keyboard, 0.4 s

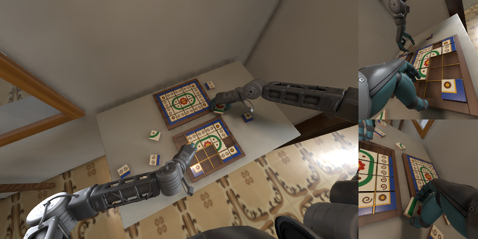R 218 672 352, 8 100 2, -96 7 26, 46, tips 15 16 124, 24 77 126, 6 77 125, -10 42 57. L 41 673 96, 3 100 9, -52 9 -85, 58, tips 15 -10 124, 24 -83 125, 6 -83 125, -10 -40 66. Base. Head -19 67. Camera 733, 0 92 39, 100 0 0

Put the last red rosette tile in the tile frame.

R> a25 f1 s88 q16 l2 x15 L> a67 s4 k2 q12 j1
